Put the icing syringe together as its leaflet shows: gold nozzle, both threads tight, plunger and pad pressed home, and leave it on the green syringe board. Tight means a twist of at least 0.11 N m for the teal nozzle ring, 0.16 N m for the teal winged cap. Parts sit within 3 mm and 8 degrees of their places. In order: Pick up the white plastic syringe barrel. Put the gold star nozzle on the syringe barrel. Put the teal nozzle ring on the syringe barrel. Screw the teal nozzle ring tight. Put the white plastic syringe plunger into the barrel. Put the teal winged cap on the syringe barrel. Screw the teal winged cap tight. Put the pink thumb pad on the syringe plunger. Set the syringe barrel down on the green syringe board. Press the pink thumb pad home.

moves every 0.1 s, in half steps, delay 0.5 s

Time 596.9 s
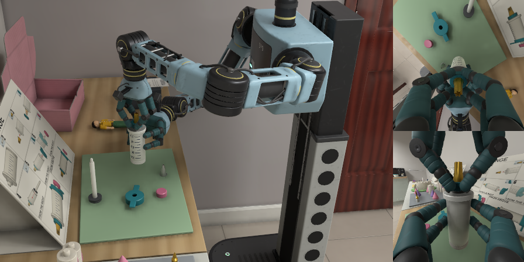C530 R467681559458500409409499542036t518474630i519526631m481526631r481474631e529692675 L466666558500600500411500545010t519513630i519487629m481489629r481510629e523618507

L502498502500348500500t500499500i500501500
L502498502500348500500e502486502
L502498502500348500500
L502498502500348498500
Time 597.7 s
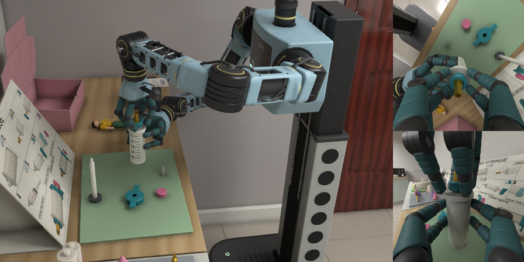C530 R467680559458500409409499542036t519474630i519526631m481526631r481474631e529692675 L466667558500600500438500421027t518522631i519478631m481478631r481522631e524616507

L502498500500346500500
L502498500500348500500e501484506
L502498502500348500500
L502498502500348500500e501484506
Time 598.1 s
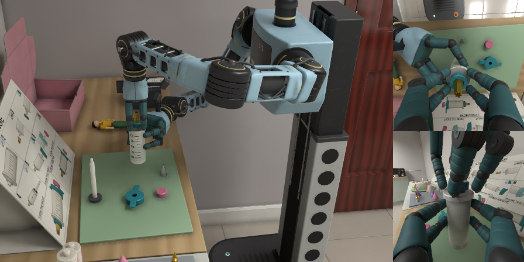C530 R467680559458500409409499542036t519474630i519526631m481526631r481474631e529692675 L466667558500600500532500405027t518522631i519479631m481478631r481522631e524613508

L502498502500348500500
L502498500500348500500e501482506
L502498500500348500500
L502498500500348500500
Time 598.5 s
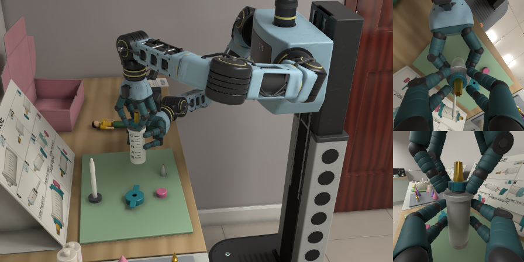C530 R467681559458500409409499542036t519474630i519526631m481526631r481474631e529692675 L466666558500600500593500464027t518522631i519479631m481478631r481522631e525611508

L502498502500348500500e501482508
L502498502498348500500
L502496502498346500500
L502498502500360500500e501482510
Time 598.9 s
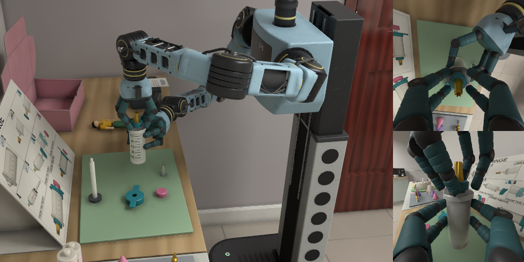C530 R467680559458500409409499542036t519474630i519526631m481526631r481474631e529692675 L466666558500600500592500539027t518522631i519479631m481478631r481522631e525609509

L502498502500384500500
L502498502500420500500
L502498502500454500500
hold
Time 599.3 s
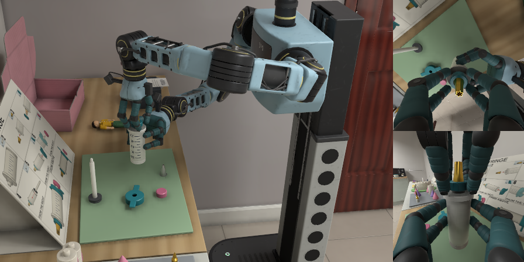C530 R467680559458500409409499542036t519474630i519526631m481526631r481474631e528692675 L466666558500600500518500598027t518522631i519479631m481478631r481522631e526605510

hold
hold
hold
L502498502498502500500t500489500i500510500m500511500r500489500
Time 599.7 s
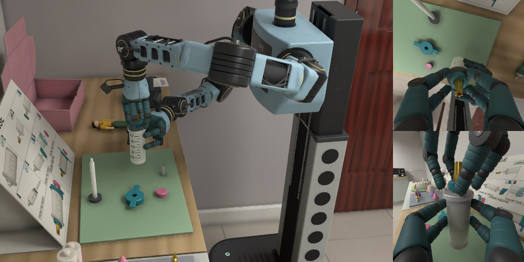C530 R467680559458500409409499542036t519474630i519526631m481526631r481474631e529692675 L466666558500600500459500591027t518522631i519479631m481478631r481522631e526603511

Lt500498500i500505499m500505499r500495499
Lt500497500i500504500m500503500r500496500
L502498500500506500500t500495500i500505500m500505500r500495500
L502498500500528500500t500496500i500504500m500504500r500496500
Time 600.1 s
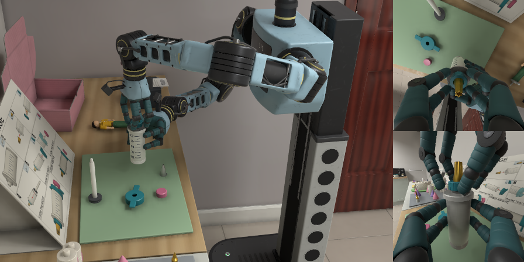C530 R467680559458500409409499542036t519474630i519526631m481526631r481474631e529692675 L466666558500600501452500587027t518522631i519479631m481478631r481522631e526603511

L502500500500558500500t500495500i500504500m500504500r500495500
L502500502500592500500t500498499i500504498m500503499r500496498e497512496
L502500502500618500500t500493497i500511495m500510496r500488495
L504500501502632500500t500489495i500518491m500516492r500482491
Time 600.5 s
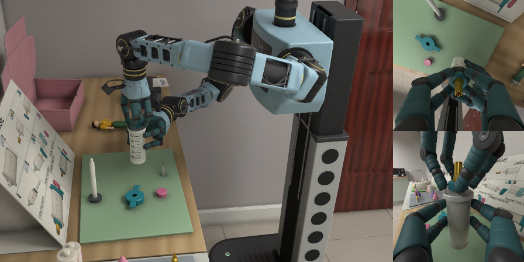C530 R467680559458500409409499542036t519474630i519526631m481526631r481474631e529692675 L466666558500600500452500588017t518517631i519484631m481484631r481516631e526603511

L504500501502638500500t500489495i500518491m500517492r500482491e497516494
Rt500528490i500455472m500455472r500543477 L502498502502640500500i500517492r500483492
L502498502500640500500
L502498502500640500500e495516497
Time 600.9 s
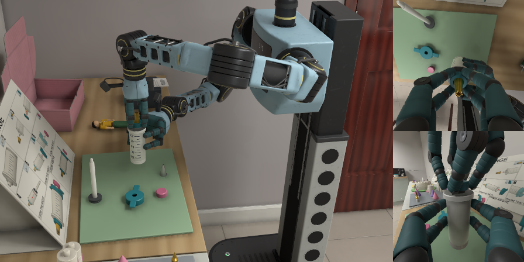C530 R467680559457500409409499543036t519474630i519526631m481526631r481474631e529692675 L466666558500600500495500600009t519513631i519488631m481488631r481513631e526605510

L502498502500642502500
L502498502502642500500
L502498502500642500500e498514498
L502498502500640500500
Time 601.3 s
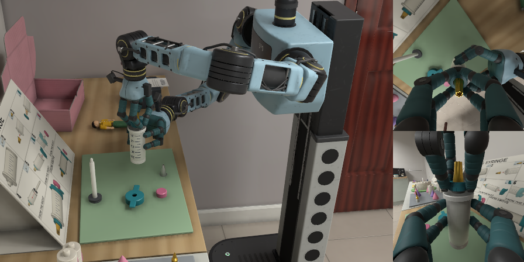C530 R467680559457500409410499543036t519474631i519526631m481526631r481474631e529692675 L466666558501600500560499580005t519511630i519489630m481490629r481511630e525607509

L502498502500640500500
L502498502500640500500e498510498
L502498502500642500500
L502498502500642500500
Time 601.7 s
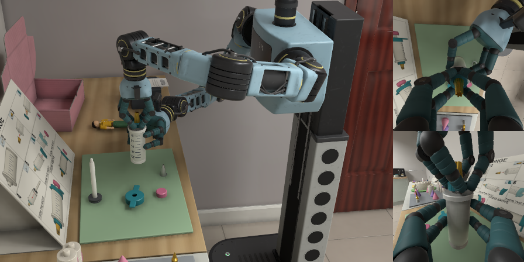C530 R467680560457500409409499543036t519474631i519525630m481525630r481474631e529692675 L466666558500600500600500501005t519511630i519489630m481490629r481510630e525610508

L502498502500642500500e496510501
L502500502500640500500
L502498502500640500500
L502498502500640500500e498508500
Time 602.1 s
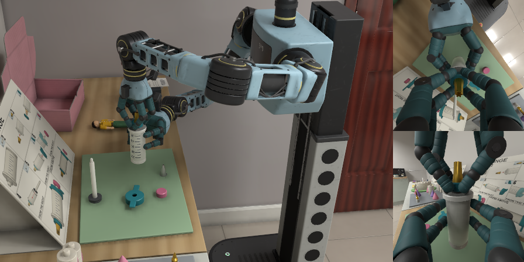C530 R467680560457500409409499543036t519474631i519525630m481525630r481474631e529692675 L466667558500600500576500436005t519511630i519489630m481490629r481510630e524612508

Rt500529489i500457474m500457474r500544476 L502498500500642500500
L502498500500642500500
L502498502500642500500
L502498502500640500500e496508503
